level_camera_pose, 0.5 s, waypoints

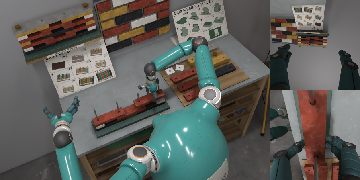R -24 1311 1063, 0 100 0, -39 0 92, 49, tips 0 -33 145, 12 33 147, -12 33 146. L -437 961 760, -27 24 93, -96 0 -28, 126, tips 0 75 145, 12 -74 147, -12 -74 147. Base. Camera 1421, -8 76 65, 99 10 0
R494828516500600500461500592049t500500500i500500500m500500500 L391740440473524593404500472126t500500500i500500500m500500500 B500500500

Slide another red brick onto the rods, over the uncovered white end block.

R494833516500600500461500592035t500536486i500471491m500471491
